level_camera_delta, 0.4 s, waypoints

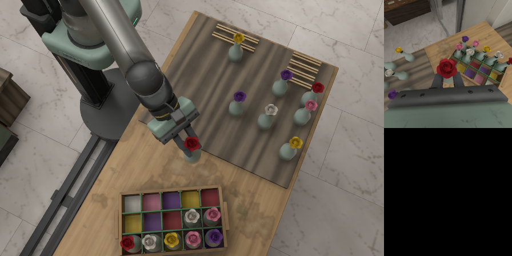R -2 837 244, 45 75 -49, -74 0 -67, 21. Base. Camera 1946, 0 94 33, 100 0 0

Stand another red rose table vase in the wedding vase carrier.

R452564371500526500480 B500500500
